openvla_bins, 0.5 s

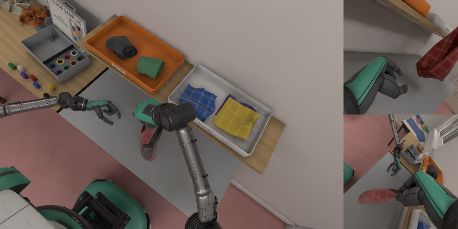R -76 33 615, 2 36 93, -84 -50 21, 0, tips 14 39 125, 17 52 126, 6 45 63, -10 43 56, -22 42 51. L -268 23 865, 58 77 26, -72 64 -27, 16, tips 15 -25 124, 15 -69 125, 6 -44 74, -10 -40 66, -22 -39 60. Base. Camera 978, 11 -39 -91

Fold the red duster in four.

128 130 127 155 120 64 0 128 128 128 128 128 128 128 128 128 128 128 128 128 128 128 135 135 128 128 127 122 43 128 128 128 128 128 128 128 128 128 128 128 128 128 128 128 128 128 128
